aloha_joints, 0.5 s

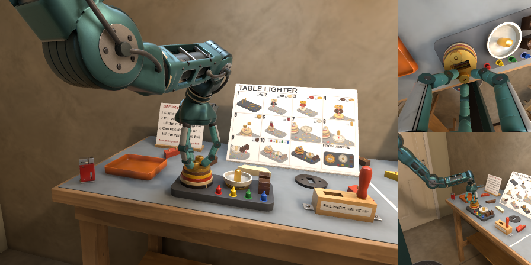R joints 37 28 70 33 -82 116, 492 -251 89, -5 -3 -100, -89 -44 6, 29, tips 0 -23 152, 20 11 153, -20 11 153. Torso joints 832. Base. Camera -83 -226 300, 97 -5 -24, -4 -100 4
[0.652, 0.487, 1.227, 0.571, -1.424, 2.028, 0.19, 0.000, -0.023, 0.152, 0.020, 0.011, 0.153, -0.020, 0.011, 0.153, 0.832, 0.000, 0.000, 0.000]

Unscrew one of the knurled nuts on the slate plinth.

[0.595, 0.400, 1.364, 0.264, -1.174, 2.696, 0.19, 0.000, -0.022, 0.152, 0.020, 0.011, 0.153, -0.019, 0.012, 0.153, 0.832, 0.000, 0.000, 0.000]
